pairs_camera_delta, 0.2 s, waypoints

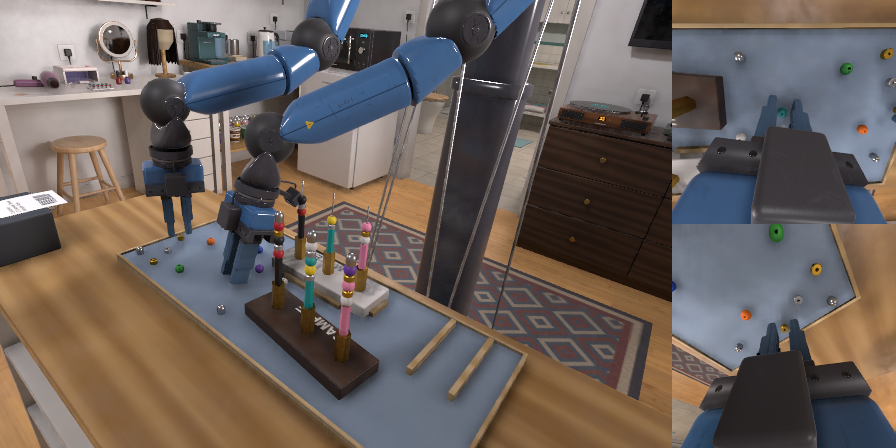R -290 5 752, -7 89 44, -91 12 -39, 19. L -164 77 662, -30 92 26, -63 -39 67, 22. Base. Camera 404, 7 -89 -45

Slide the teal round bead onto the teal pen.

R: position x=+1 y=-1 z=+0 | L: position x=+1 y=+0 z=+0 | base forward=+1 left=+0 turn_left=+0.0
